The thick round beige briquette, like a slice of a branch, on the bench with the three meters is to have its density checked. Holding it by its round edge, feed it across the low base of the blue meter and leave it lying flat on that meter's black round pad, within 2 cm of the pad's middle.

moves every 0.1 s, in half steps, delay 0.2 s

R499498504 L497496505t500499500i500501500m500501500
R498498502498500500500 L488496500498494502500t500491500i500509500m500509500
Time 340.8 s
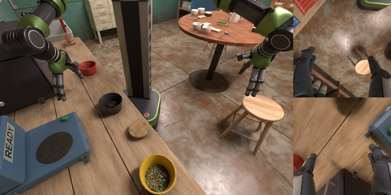C544 R415594366500600500480500402126t500425646i512574647m488574647e410509431 L604595368500600500520500598126t500575645i512426647m488426647e555506418

R498498500494502501500 L474496493495486505500t500488500i500512500m500512500
R498498500488502502500 L454496484494474509500t500489500i500511500m500511500
R498498500484502503500 L437496479490466512500t500489500i500511500m500511500
R496496501480502504500 L426496475488460514500t500494500i500502500m500502500
R496496503479504506500 L420496474489456516500t500490501i500508501m500508501
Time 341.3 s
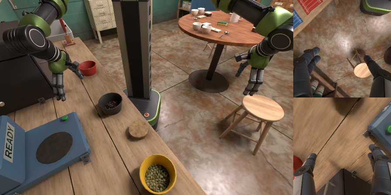C544 R415594366499600496479496402126t500425646i512574647m488574647e410511433 L600595366497600498511503599108t500563646i512438647m488438647e555506418

R496494509477504506500 L418498473487454517500t500498500i500503500m500503500
R497492515477504508500 L417496471487454517500t500497500
R495492517477504506500 L415498469487454519500t500499499i500503499m500503499
R497492515477504506500 L415498467487456517500t500490500i500507500m500507500
R496494511477504506500 L413500467487456519500t500476499i500518500m500518500
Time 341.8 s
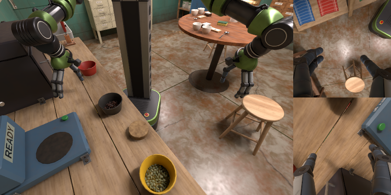C544 R414593366494598481477480405126t500425646i512574647m488574647e410520444 L583595360489598486478511597093t500555646i512445647m488445647e550511420

R497496507477504506500 L409498468487454519500t500494500i500505500m500505500
R497496507477504506500 L406498467487454519500t500507500i500496500m500496500
R497496507477504506500 L404498467487454517500t500515500
R495496507477504506500 L404500465487456517500
R495496507477504506500 L400500464487456517500
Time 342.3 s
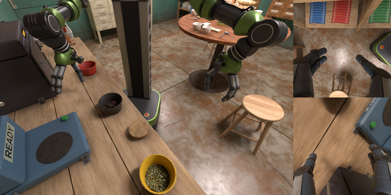C544 R414592367489593466476464410126t500425646i512574647m488574647e411527456 L565595352483595473447514583079t500548646i512452647m488452647e544517425

R495496505477504506500 L397502462487454519500
R497496507477504506500 L393502461487454519500
R497496507477504506500 L388502458487454517500
R497496507477504506500 L384502456487456517500
R495496507477504506500 L377504454487456517500
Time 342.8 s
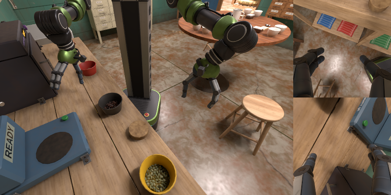C544 R413592368484586451475449418126t500425646i512574647m488574647e411530466 L544596343484590460421512560089t500554646i512448647m488448647e535524432

R495496507477504506500 L373506452487458517500
R495496505477504506500 L371508451486460515500
R497496507477504506500 L369508449488464514500
R497496505479504506500 L369512449490470512500
R499496506479502506500 L370516449491478508500
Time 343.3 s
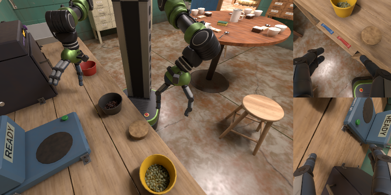C544 R412591368478576438476435428126t500425646i512574647m488574647e411533475 L518597332488585448406507533089t500554646i512448647m488448647e525528438

R499496504483502505500 L381518453
R499496504485502505500 L397520458496494501500
L425516471
R498498502494502501500 L456508484
L483502495
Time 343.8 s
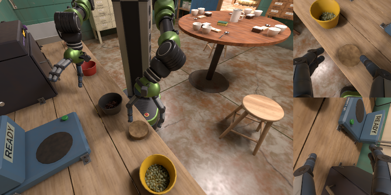C544 R412590368474566430477425438126t500425646i512574647m488574647e410534482 L494601322492582444402504520089t500554646i512448647m488448647e517526433

R499498504498500500500
R501498504
hold
hold
hold
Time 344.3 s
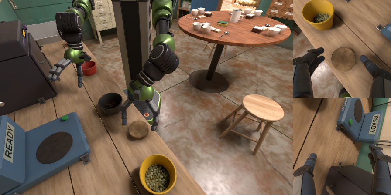C544 R412590369473565428478424439126t500425646i512574647m488574647e410535483 L490602321492582443402504520089t500554646i512448647m488448647e515525430

R498500502
L500496502
hold
L499496504
hold
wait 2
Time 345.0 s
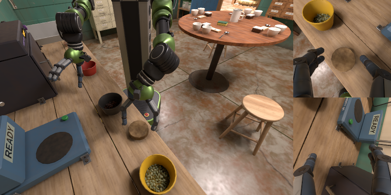C544 R412590369474565428478424439126t500425646i512574647m488574647e410535483 L490602321492582443402504520089t500554646i512448647m488448647e515525430

L493512505
L489524506t500498500i500501500m500501500
L489534508500500502500t500497500i500502500m500502500
L493536505t500498500
L496532503t500498500
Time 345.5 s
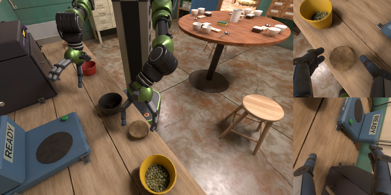C544 R412590369474565428478424439126t500425646i512574647m488574647e410535483 L489605321491582443402504520088t500553646i512448647m488448647e515524429

L498526502t500492500i500506500m500506500
L500516502t500498500i500501500m500501500
Lt500492500i500506500m500506500
Lt500502500i500499500m500499500
L499500504t500497500i500503500m500503500
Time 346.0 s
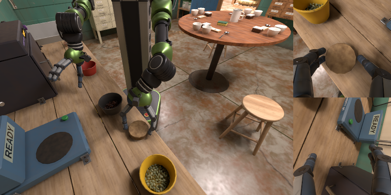C544 R412590368474565428478424439126t500425646i512574647m488574647e410535483 L489610321491582443402503520079t500548646i512452647m488452647e514522426

L499500504t500496500i500504500m500504500
Lt500496500
Lt500496500i500504500
Lt500501500i500499500m500505500
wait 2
Lm500505500
hold
Lm500501500
Lt500493499i500505499m500505500
Lt500487498i500509499m500510499
L500496502t500484498i500512499m500513499
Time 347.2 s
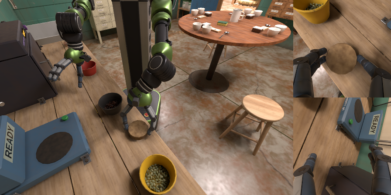C544 R412590369474565428478424439126t500425646i512574647m488574647e410535483 L489610321491582443402503520074t500545646i512454647m488454647e514522425

L500486502m500514499
L500468502t500484498i500514499m500516499
L500442502
L498422502
L499424504
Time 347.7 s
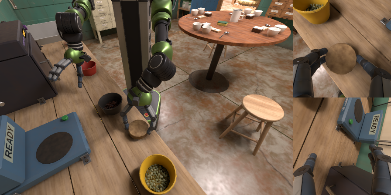C544 R412590368474565428478424439126t500425646i512574647m488574647e410535483 L489609322491582444402503520069t500542645i512456647m488455646e515523427

L498438502
L500462502
hold
hold
hold
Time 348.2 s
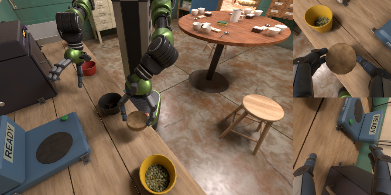C544 R412590369474565428478424439126t500425646i512574647m488574647e410535483 L489596322491582443402503520069t500542645i512457647m488456646e515526433

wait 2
R499498504 L498496502
hold
Re500510498 Le500510500
R500498502e500518498 Le500520502
Re500526498 Le501528506
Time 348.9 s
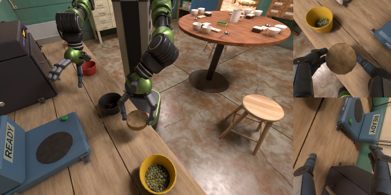C544 R412590369474565428478424439126t500425646i512574647m488574647e410535484 L489595322491582444402503520069t500542645i512457647m488456646e515526433

Re500528498 L500496502e501532506
Re499532496 Le501536506
Re501538496 Le501542506
R498496502e501544496 Le501546506
Re501548494 Le501550504
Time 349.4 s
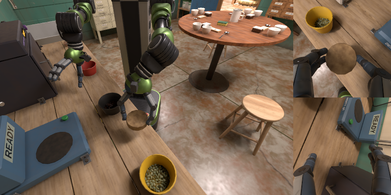C544 R412590369474565428478424439126t500425646i512574647m488574647e410541484 L489595322491582443402503520069t500542645i512457647m488456646e515534435

Re501550492 Le501552504
Re501552492 Le500554502
Re502552489 Le500554502
Re502552487 Le500554500
Re502552487 Le500554498
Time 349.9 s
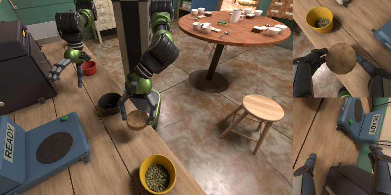C544 R412590369474565428478424439126t500425646i512574647m488574647e410549483 L489595321491582443402503520069t500542645i512457647m488456646e515542436

Re501552486 Le499554496
Re503552483 Le499552496
Re503552483 Le499552494
Re503552481 Le499552492
R500500502e503552481 Le499552492
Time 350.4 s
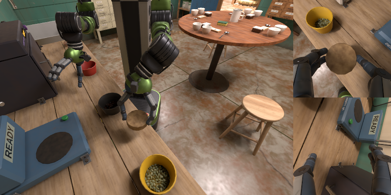C544 R412590369474565428478424439126t500425646i512574647m488574647e411561481 L489595322491582444402503520069t500542645i512457647m488456646e515554436

Re503548481 Le501546492
Re503540481 Le501540492
Re503534483 L498498502e499534492
Re501528486 Le499528492
hold
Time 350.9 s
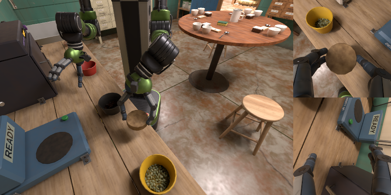C544 R412590369474565428478424439126t500425646i512574647m488574647e411571478 L489595321491582443402503520069t500542645i512457647m488456646e515564435

R498500502e500516490 L500500502e499516494
hold
hold
hold
R500500502
